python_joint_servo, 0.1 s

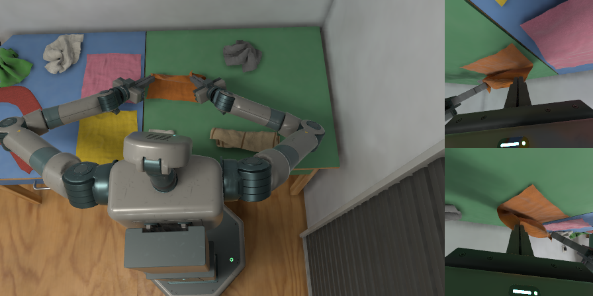R joints 39 39 -67 118 13 -49 -127, 631 -51 890, 69 50 -52, -52 85 11, 2. L joints 54 52 -85 117 14 -33 -116, 636 132 892, 66 -54 -53, 57 81 -12, 2. Torso joints 761. Base. Camera -215 -135 2357, 34 -2 -94, -3 -100 1
right.servo_j([0.682, 0.676, -1.163, 2.059, 0.224, -0.858, -2.210])
right.gripper.move(0.002)
left.servo_j([0.942, 0.913, -1.478, 2.037, 0.239, -0.571, -2.027])
left.gripper.move(0.002)
torso.move(0.761)
base.move(0.000, 0.000, 0.000)

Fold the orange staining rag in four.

right.servo_j([0.651, 0.690, -1.166, 2.073, 0.173, -0.826, -2.217])
right.gripper.move(0.001)
left.servo_j([0.910, 0.928, -1.471, 2.031, 0.189, -0.510, -2.038])
left.gripper.move(0.000)
